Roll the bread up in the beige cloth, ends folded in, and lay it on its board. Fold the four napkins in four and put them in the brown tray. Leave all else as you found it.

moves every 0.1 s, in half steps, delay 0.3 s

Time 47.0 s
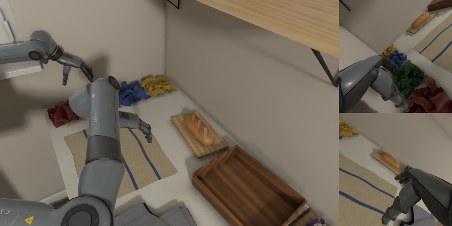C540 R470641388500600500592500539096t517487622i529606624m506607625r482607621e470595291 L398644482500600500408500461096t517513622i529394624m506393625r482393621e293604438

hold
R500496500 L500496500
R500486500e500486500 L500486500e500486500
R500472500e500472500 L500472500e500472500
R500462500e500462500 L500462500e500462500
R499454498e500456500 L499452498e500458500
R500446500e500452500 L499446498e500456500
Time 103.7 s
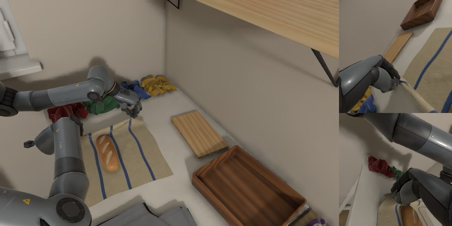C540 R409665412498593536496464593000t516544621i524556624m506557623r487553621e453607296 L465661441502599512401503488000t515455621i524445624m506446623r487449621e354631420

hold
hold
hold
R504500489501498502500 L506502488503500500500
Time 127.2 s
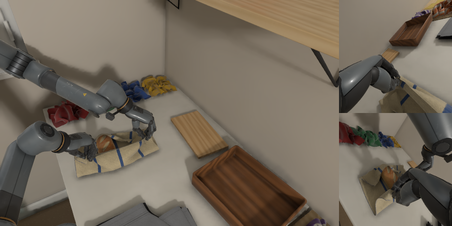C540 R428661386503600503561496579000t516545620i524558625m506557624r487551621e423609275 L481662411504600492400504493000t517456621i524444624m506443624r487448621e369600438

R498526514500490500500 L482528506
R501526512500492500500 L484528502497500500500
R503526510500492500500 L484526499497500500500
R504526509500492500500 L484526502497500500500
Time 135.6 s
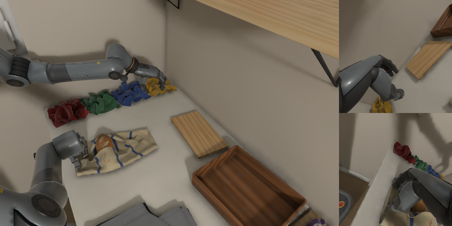C540 R416678395500600501468499595041t516518624i526574625m506576624r485573621e447595292 L488640461517597515405521476049t517486623i527421624m506420624r484420621e370605431

Rt500506499i500495500m500495500r500496500
Rt500505499i500496500m500496500r500496500
R500506497501500502500t500504499i500496499m500496500r500496500
Rt500504499i500496499m500496500r500496500
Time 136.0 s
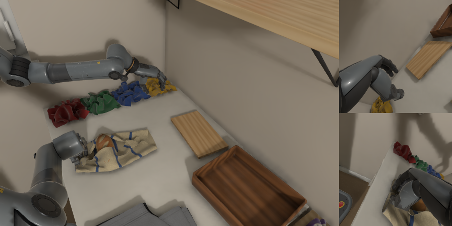C540 R416679395500600502468498595016t518534621i525565623m506570623r486568621e447596292 L488640461517597515405521476049t517486623i527421624m506420624r484420621e370605431

R502506496t500503500i500497500r500496500
R502508496i500498500m500498501
Rt500503500i500498500m500498501r500498500
Ri500497500m500497501r500498500
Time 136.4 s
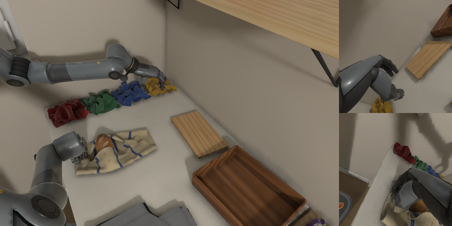C540 R415679395499600503468497595007t518539620i525560622m506564622r486563621e446596292 L488640461517597515405521476049t517486623i527421624m506420624r484420621e370605431

Rt501504499r500497500
Rt501504499i500497499m500497500r500497500
R502508496500502500500i500497499
Rt501504499r500498500
Ri500497500m500499501 L500500500
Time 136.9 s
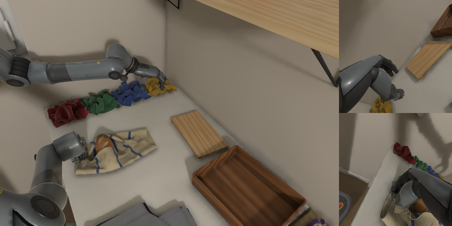C540 R415679395499600503468497595001t517541620i524557623m506561623r486560621e446596292 L488640461518597515405521476049t517486623i527421624m506420624r484420621e370605431

Rm500499501
R502508496498500501500t501504499i500496499m500498500r500498500
Rt501505499i500496499m500498500
hold
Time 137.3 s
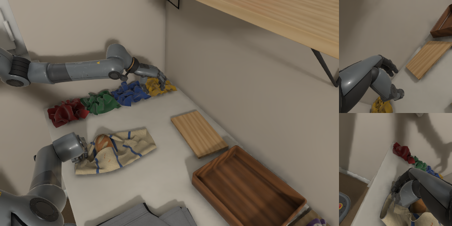C540 R415679395499600504468496595000t518542620i524556623m506559623r487557621e446596291 L488640461518597515405521476049t517486623i527421624m506420624r484420621e370605431

Ri500496499r500499500
R502508496t501506498i500495498m500498500r500498500
hold
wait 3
R505492496497504500500t502513495i499490497m500498500
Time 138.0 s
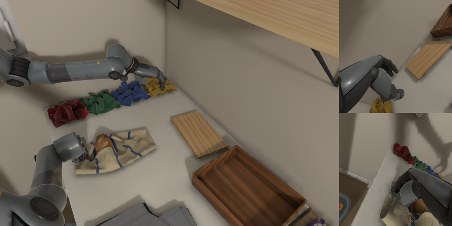C540 R415679395498600504468495595000t517543620i524556623m506555622r487554621e446596292 L488640461517597515405521476049t517486623i527421624m506420624r484420621e370605431

R506476498497508500500t503518492i499487496m500496499
R507464502500508500500t503517492r500499500
R508462504t504517492i499487494m500495498r500498500
R511464504t501491504i500501501m500502502
R508480504500500503500t501494504i500498501m500499502r500495500
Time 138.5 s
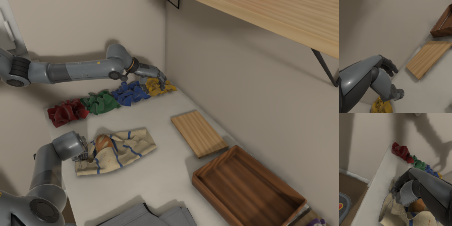C540 R416677395498600503471497596000t517546620i524554623m506554623r487554621e446596290 L488640461517597515405521476049t517486623i527421624m506420624r484420621e370605431

R504494502t501497503m500498502r500499500
R500500500500500500500t500500501i500498500m500501500
R499500498t502513495i499492497m500496498
Rt503523490i499486494m500493497
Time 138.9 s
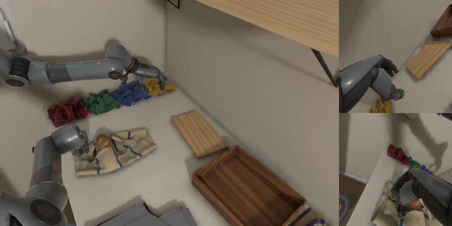C540 R418670395498600503472496596000t517542622i524555625m506555624r487551621e449593289 L488640461518597515405521476049t517486623i527421624m506420624r484420621e370605431

Rt503523490i499485494m500492497
Rt503516493i499489495m500497498r500502500
Rt502500498i500503500m500505500r499508500
Rt501485501i501509500m500511501r499513500
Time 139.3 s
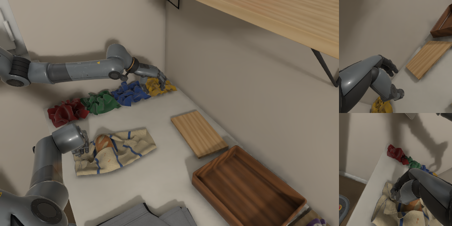C540 R418670395498600503472496596000t516545622i524553625m506552624r487551621e449593289 L488640461517597515405521476049t517486623i527421624m506420624r484420621e370605431

Rt500482501i501512501m500509500r499508500
Rm500509501r499507500
Ri501506500
hold
